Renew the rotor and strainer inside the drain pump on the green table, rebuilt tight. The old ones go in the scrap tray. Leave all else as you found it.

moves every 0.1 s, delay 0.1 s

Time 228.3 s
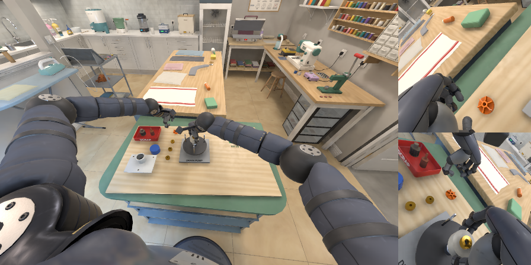C546 R494633365500600500463500593040t515519624i524574626m506575625r490543556l478542551e563574290 L457638399500600500468500405016t517475606i517431608m507456574r490459565l478460559e401556320 E522546

R500504500
hold
hold
hold
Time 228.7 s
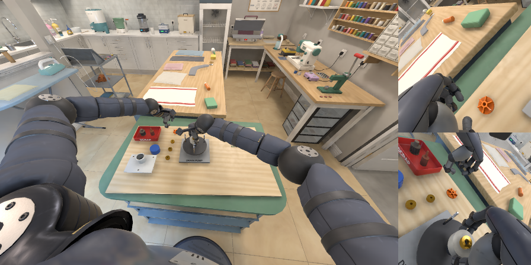C546 R494635366500600500464500593040t515519624i524574626m506575625r490543556l478542551e563574290 L457638399500600500468500405016t517475606i517431608m507456574r490459565l478460559e401556320 E522546

R500505499
R500511499
R500514500
R500513500
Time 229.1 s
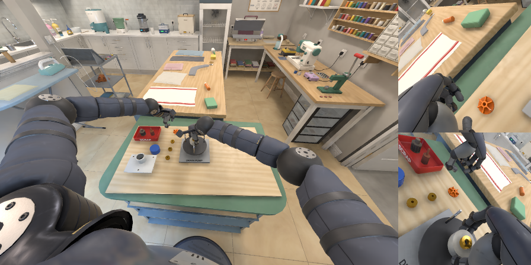C546 R494639365500600500464500593040t515519624i524574626m506575625r490543556l478542551e562576290 L457638399500600500468500405016t517475606i517431608m507456574r490459565l478460559e401556320 E522546

R500511500
R500509499
R500505500
R500501500
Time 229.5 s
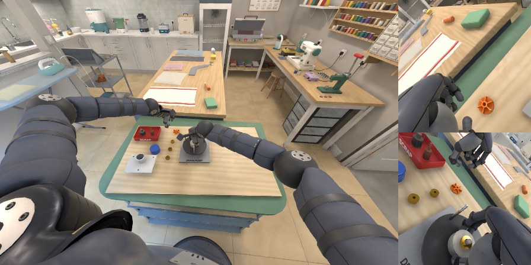C546 R493643365500600500464500593040t515519624i524574626m506575625r490543556l478542551e561578289 L457638399500600500468500405016t517475606i517431608m507456574r490459565l478460559e401556320 E522546

hold
hold
R500501500500501500500t502513498i499494499m500494499 L503509503500502500500
R500501500500502500500t501505500i500498500m500498500 L506519507500503500500
R500501500500503500500t500499500i500501500m500501500 L508526510500505500500
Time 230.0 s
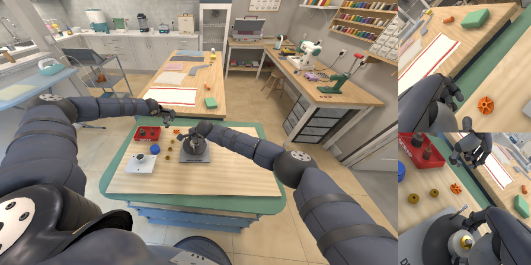C546 R494643366500600500464500593040t515519624i524574626m506575625r490543556l478542551e561578289 L457639399500600500467500406016t517475606i517431608m507456574r490459565l478460559e402557321 E522546

R500499500t500498500i500502500m500502500 L509528511500506500500
R501490500500502500500t500497500i500503500m500503500 L508525509500505500500
R501480500500501500500t500496500i500504500m500504500e506492501 L506519507501503500500
R501475500t500493500i500508500m500507500r500498504l500499503e505492502 L503510504501502500500
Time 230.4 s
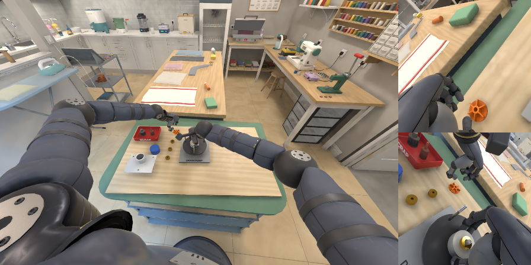C546 R494640365500600500468500595046t514516624i524577626m506578625r490543556l478542551e562576289 L461652404500600500459500409016t517475606i517431608m507456574r490459565l478460559e411564325 E522546

R504475499m500505500r500499503e508489502
R515476499500503500500r500498507l501498506
R529480499499505500500r500499504l500499503
R540484499499506500500
